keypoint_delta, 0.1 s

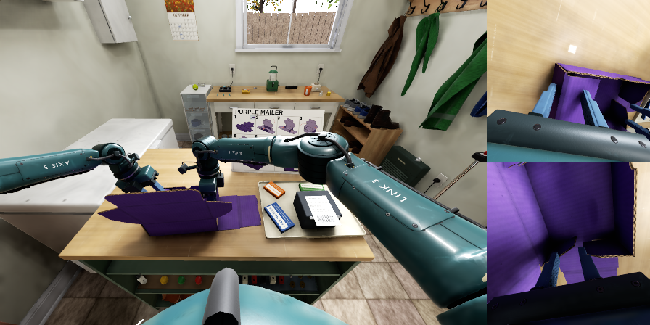R -108 462 352, 1 98 -18, -7 18 98, 34. L -315 463 388, 31 95 9, 94 -32 9, 44. Base. Camera 539, 0 62 78, 100 0 0

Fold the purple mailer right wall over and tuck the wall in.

R501512501501501506502499498 L532509511451528482436497481 B500500500
